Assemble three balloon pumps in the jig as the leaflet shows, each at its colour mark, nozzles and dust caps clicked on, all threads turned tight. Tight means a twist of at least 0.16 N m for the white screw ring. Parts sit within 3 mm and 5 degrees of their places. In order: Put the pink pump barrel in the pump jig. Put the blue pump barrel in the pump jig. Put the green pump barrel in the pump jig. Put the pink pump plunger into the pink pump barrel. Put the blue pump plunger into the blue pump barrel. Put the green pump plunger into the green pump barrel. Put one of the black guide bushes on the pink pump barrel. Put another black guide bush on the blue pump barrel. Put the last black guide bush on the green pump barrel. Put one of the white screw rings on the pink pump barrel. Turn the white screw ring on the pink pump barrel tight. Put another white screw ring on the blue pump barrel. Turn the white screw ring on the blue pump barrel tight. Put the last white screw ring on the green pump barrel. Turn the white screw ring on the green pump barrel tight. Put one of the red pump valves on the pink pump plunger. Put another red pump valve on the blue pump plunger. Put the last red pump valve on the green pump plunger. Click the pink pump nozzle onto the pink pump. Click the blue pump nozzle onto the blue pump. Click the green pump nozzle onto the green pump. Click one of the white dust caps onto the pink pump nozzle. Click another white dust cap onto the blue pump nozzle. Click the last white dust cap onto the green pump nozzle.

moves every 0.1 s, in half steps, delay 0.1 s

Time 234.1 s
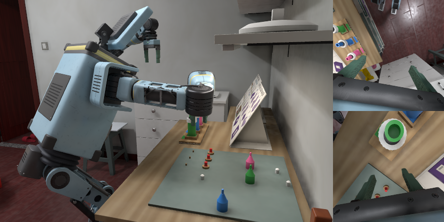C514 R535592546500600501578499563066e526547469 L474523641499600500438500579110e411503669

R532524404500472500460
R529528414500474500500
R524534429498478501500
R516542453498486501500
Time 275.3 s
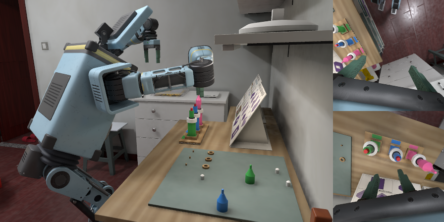C514 R539564582506600502480500598047e533528506 L474524641499600500438500578110e411503669

R494520391
R493522393499500503500
R493522393
R495522393499500503500
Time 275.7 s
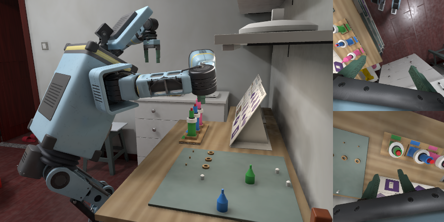C514 R538569559505600502480499598047e531532483 L474523641499600500438500579110e411503669

R495520393
R495522393499500503500
R495522393
R495520393
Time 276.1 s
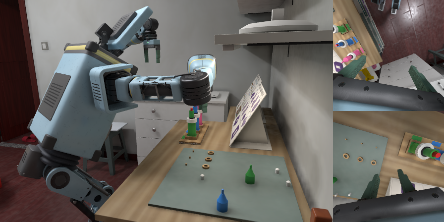C514 R538574535504600502480499598047e521535460 L474523641499600500438500579110e411503669

R495520393
R496520394499502503500
R496520394
R497518392
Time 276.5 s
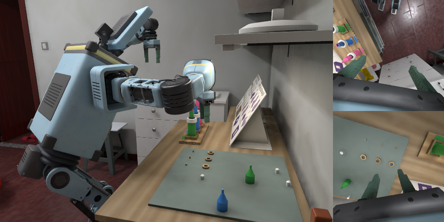C514 R537578512504600501480499598047e505537442 L474523641499600500438500579110e411503669

R497518392e416508449
R497518392498500501500
R498516394
R498516394499500503500
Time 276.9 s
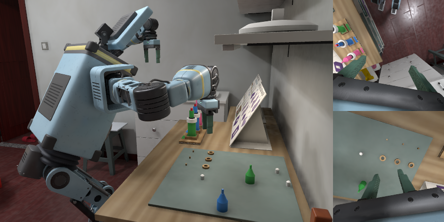C514 R537582489503600501481500598047e486539429 L474523641499600500438500578110e411503669

R498516394e431504477
R499514391e438506483
R501514390e441504486
R501512392e456502491
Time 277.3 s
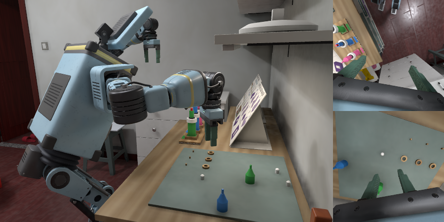C514 R537586465502600501480499598047e471539424 L474523641499600500438500578110e411503669

R501512392e461504494
R501512392498500501500e468500495
R501514392499500503500e480500497
R502518394e487500499
